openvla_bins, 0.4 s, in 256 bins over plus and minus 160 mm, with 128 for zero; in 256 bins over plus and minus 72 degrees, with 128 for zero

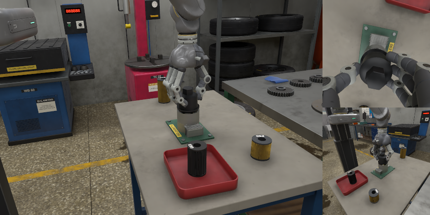R 89 -38 883, 4 93 37, -91 19 -36, 59, tips 0 -43 176, 30 28 177, 0 39 179, -30 28 177. Camera 429, -5 -93 -38

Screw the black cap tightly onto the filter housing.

128 132 130 128 128 128 73 128 133 127 128 125 127 128 126 127 128 125 127
